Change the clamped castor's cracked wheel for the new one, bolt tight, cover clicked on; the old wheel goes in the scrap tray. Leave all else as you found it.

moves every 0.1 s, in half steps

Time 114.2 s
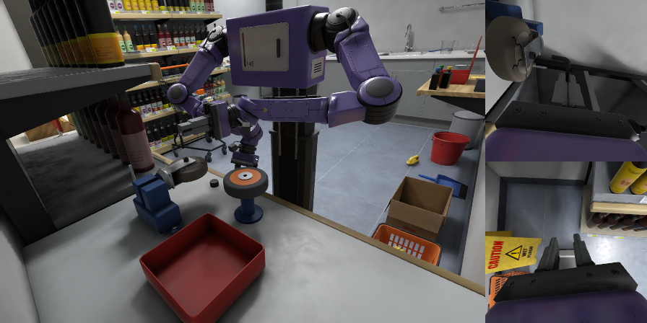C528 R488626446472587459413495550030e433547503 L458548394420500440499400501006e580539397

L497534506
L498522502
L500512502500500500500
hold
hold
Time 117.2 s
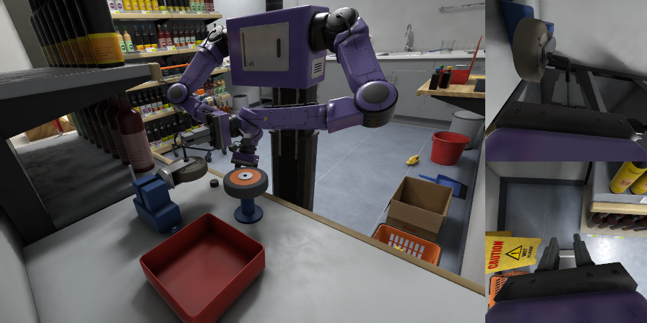C528 R488626446472587459413495550030e433547503 L458554394420500440500400501006e580542399

L500488500
hold
hold
hold
L500500500
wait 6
L500502502502500500500
L502506502
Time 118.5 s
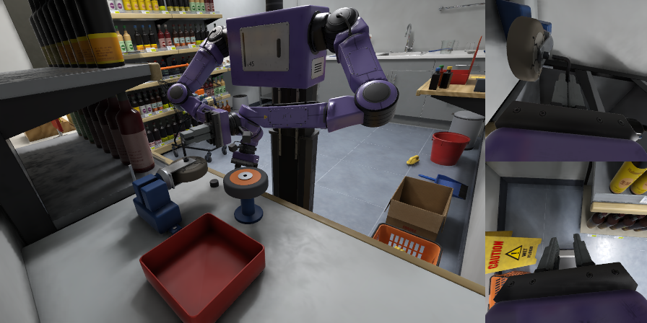C528 R488626446472587459413495550030e433547503 L458553394420500440500400500006e580541398

L502508502502500502500
L502508500
L498508500500494500500
L498506500500492500500
L500506502500500500500
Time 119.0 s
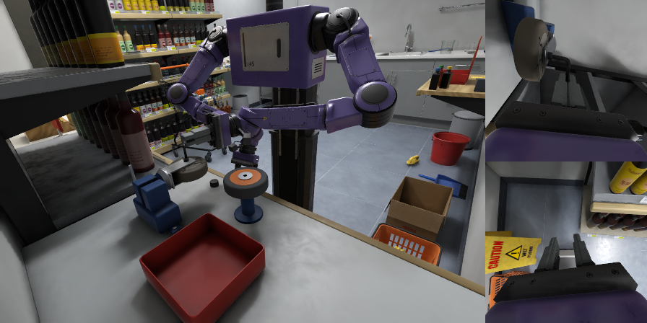C528 R488626446472587459413495550030e433547503 L458554395421500438501400500006e579543399

L504506501502512500500
L504506501502510500500
L502506500502502500500
hold
L498506498502496498500
